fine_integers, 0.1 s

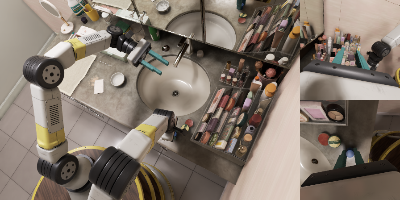R 543 44 844, 0 -1 -100, -75 -66 0, 26. L 667 223 1121, 32 -92 -21, -94 -33 0, 39. Camera 531 -258 1937, 2 44 -90, 80 -54 -25
54321,4408,84351,28629,-12864,92,2641,66742,22309,112114,16298,-11552,13209,3922

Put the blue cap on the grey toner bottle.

54384,4358,86539,28900,-12128,119,14,66733,22307,112117,16299,-11555,13208,3922
